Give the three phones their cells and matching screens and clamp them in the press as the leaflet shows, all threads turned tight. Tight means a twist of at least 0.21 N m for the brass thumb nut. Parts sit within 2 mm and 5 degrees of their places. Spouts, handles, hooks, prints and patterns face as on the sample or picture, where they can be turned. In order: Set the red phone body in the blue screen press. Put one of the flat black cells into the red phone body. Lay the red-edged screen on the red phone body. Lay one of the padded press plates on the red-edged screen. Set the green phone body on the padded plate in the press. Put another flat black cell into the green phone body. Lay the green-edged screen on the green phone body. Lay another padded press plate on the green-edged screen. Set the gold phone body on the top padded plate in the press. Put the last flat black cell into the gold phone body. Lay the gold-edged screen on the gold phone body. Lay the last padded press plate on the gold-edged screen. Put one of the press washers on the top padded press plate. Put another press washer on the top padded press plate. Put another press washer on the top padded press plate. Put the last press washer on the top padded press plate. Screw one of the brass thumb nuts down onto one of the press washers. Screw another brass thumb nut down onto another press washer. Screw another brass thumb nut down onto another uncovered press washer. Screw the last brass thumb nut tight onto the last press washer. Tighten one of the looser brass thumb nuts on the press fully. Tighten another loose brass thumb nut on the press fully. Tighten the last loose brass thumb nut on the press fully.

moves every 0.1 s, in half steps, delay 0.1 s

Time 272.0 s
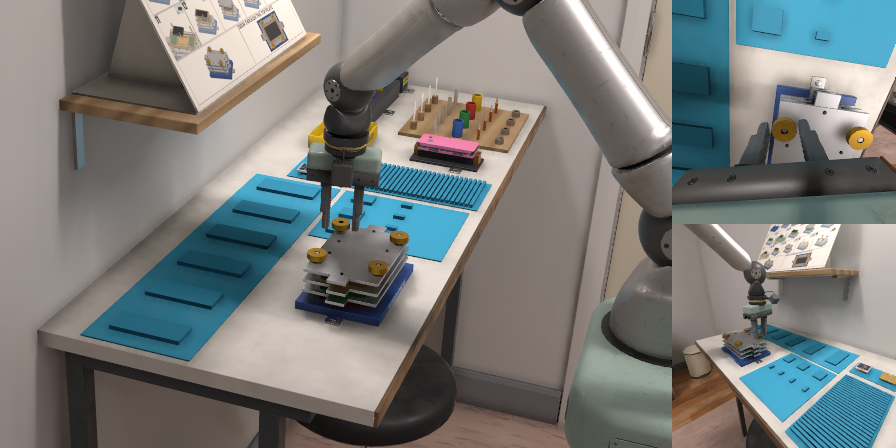C525 R509695646500600500600500500036e562581597

R500498500500388500500
R500500500500388500500
R500500500500388500500
R500500500500388500500
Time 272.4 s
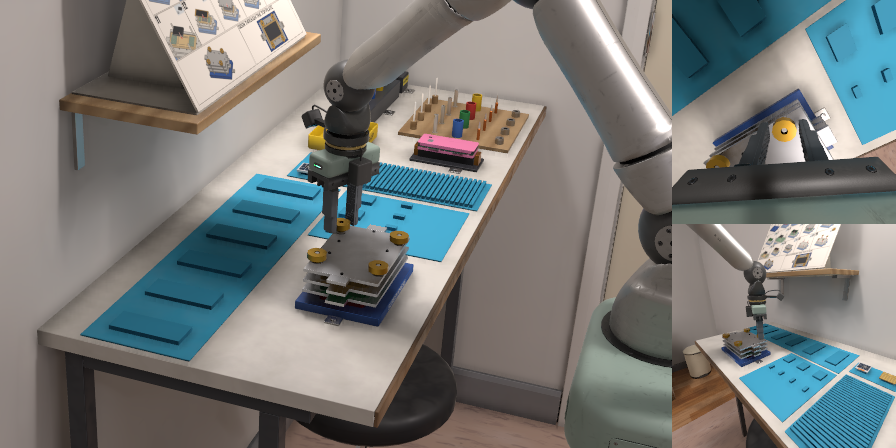C525 R509695646500600500565500576036e566580604

R500500500500388500500
R500500500500388500500
R500500500500386500500
R502500499500386500500
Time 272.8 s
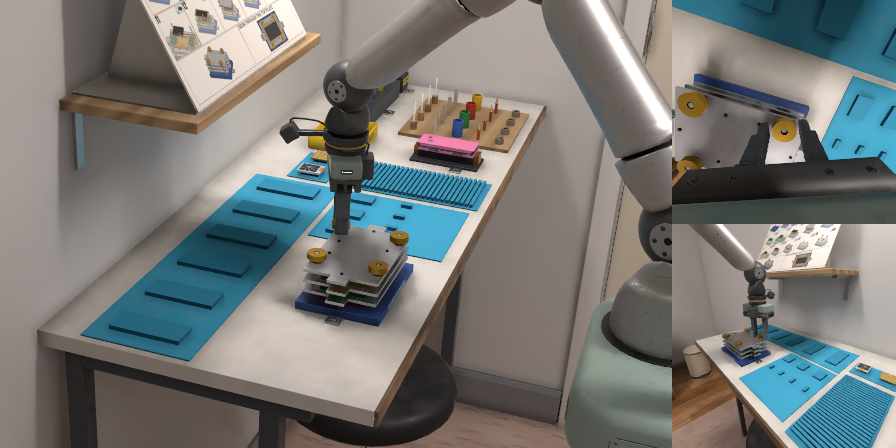C525 R509695646500600500485500599036e570581610

R500500500502388499500
R500500500502388499500
R500500500500388500500
R500500500498388501500
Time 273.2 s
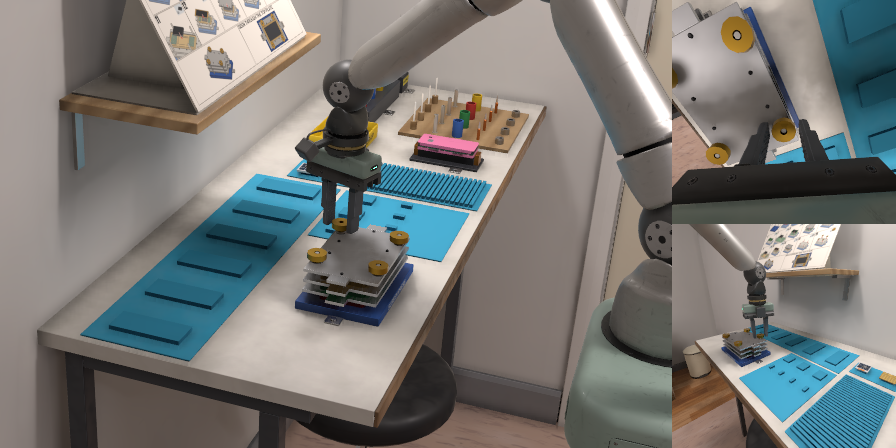C525 R509695646500600501415500553036e574581616

R500500500500388500500
R500500500500388500500
R500500500500388500500
R501500502500388500500
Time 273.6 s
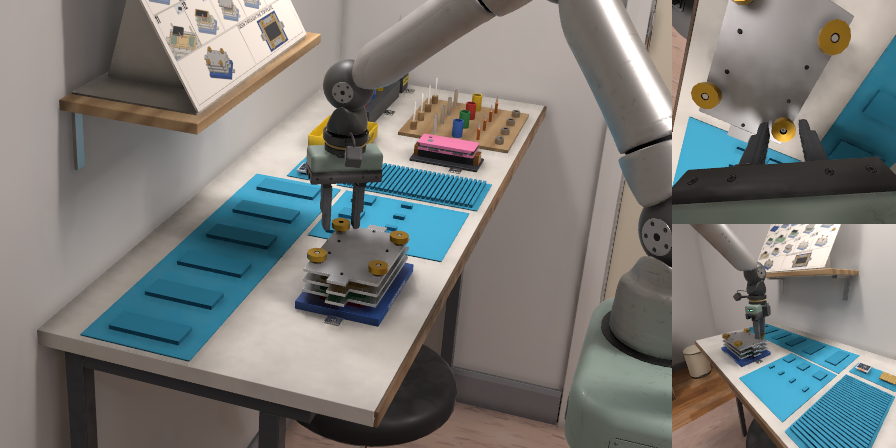C525 R509695646500600500405500470036e579584623

R500500500500388500500
R500502500500396500500
R500500500500434500500e517516526
hold
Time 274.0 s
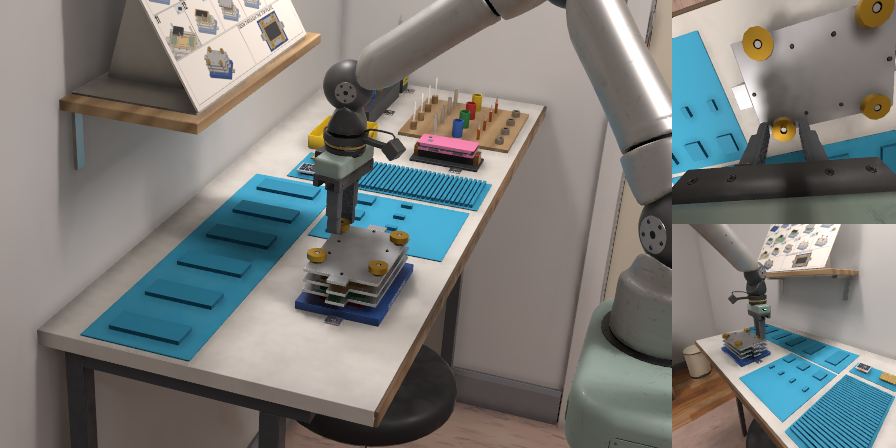C525 R509695646500600500459500409036e583587630

hold
hold
R500500500500500500485
hold
